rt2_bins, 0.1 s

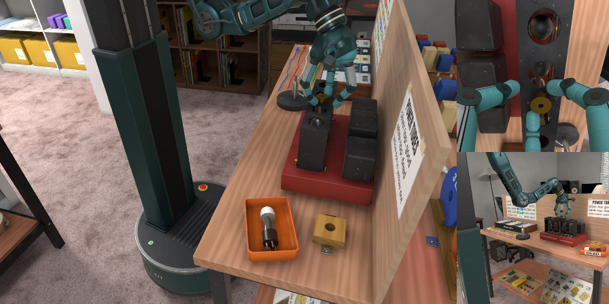R 537 -38 193, 0 0 -100, -95 30 0, 42, tips 0 -27 152, 25 14 152, -28 16 153. Camera 713 -711 558, -45 65 -61, 85 53 -6

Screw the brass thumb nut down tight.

0 126 136 127 128 128 128 187 128 128 128 128 128 128 128 128 128
